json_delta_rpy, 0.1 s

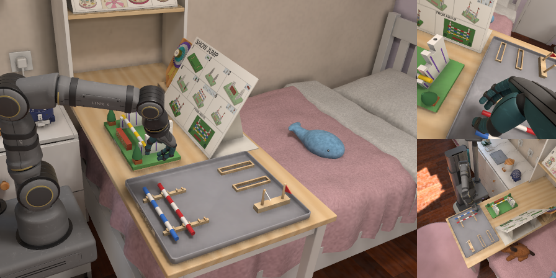R 360 -55 124, -30 43 -85, 89 -19 -42, 24, tips 12 22 104, 20 58 105, 5 58 106. Base. Camera -56 -994 796, 46 73 -52, 87 -49 7

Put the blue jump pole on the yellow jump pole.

{"arm": {"position": {"x": -4.9, "y": -16.6, "z": -4.9}, "rotation": {"roll": -1.8, "pitch": -3.5, "yaw": 1.5}}}
